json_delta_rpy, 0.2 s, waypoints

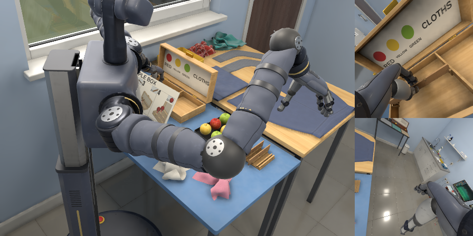R 568 -224 536, 0 0 -100, 100 0 0, 96, tips 15 -12 123, 21 106 124, 4 106 125, -13 107 122, -28 104 102. L 226 662 60, 9 4 -100, -78 -62 -9, 0, tips 15 -41 124, 23 -54 126, 6 -54 125, -10 -42 56, -22 -42 51. Base. Camera 121 -965 1061, 11 79 -60, 99 -9 7

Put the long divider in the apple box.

{"left": {"position": {"x": 0.0, "y": 0.2, "z": -4.0}, "thumb": {"thumb_x": 3.9, "thumb_y": -26.0, "thumb_z": -12.1}, "index": {"index_x": -2.5, "index_y": 14.8, "index_z": -6.0}, "middle": {"middle_x": -1.0, "middle_y": 12.9, "middle_z": -6.9}, "ring": {"ring_x": -0.5, "ring_y": 0.5, "ring_z": 0.6}, "little": {"little_x": 0.3, "little_y": 0.0, "little_z": -0.1}}, "base": {"forward": 0.1, "left": 0.0, "turn_left": 0.0}}
